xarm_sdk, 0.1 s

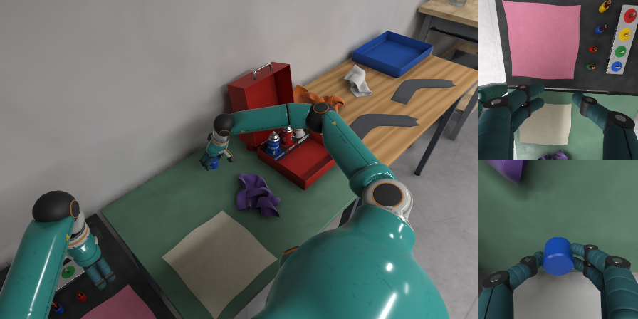R 672 -181 73, 34 2 -94, -7 100 -1, 33, tips 0 -27 145, 12 24 146, -12 24 146. L 449 336 238, -1 -1 -100, 100 0 -1, 39, tips 0 29 146, 12 -28 147, -12 -28 147. Base. Camera -44 335 948, 53 -48 -70, -69 -72 -2
right.set_servo_cartesian([672.0, -181.3, 72.7, -179.7, 20.2, -176.1])
right.set_gripper_position(225)
right.move_thumb(0.0, -26.7, 144.7)
right.move_index(11.5, 23.6, 145.7)
right.move_middle(-11.5, 24.0, 146.1)
left.set_servo_cartesian([449.3, 335.5, 238.2, -179.7, 0.4, 89.7])
left.set_gripper_position(266)
left.move_thumb(0.0, 28.7, 145.7)
left.move_index(11.5, -27.8, 146.6)
left.move_middle(-11.5, -27.9, 146.6)
base.move(0.0, 0.0, 0.0)

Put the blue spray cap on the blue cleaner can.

right.set_servo_cartesian([644.5, -219.3, 94.7, -179.8, 19.6, -179.9])
right.set_gripper_position(127)
right.move_thumb(0.0, -6.3, 138.0)
right.move_index(11.5, 7.3, 140.8)
right.move_middle(-11.5, 7.7, 140.9)
left.set_servo_cartesian([449.1, 335.3, 238.5, -179.7, 0.3, 89.7])
left.set_gripper_position(268)
left.move_thumb(0.0, 29.0, 145.8)
left.move_index(11.5, -28.2, 146.7)
left.move_middle(-11.5, -28.2, 146.7)
base.move(-0.1, -0.2, 0.0)
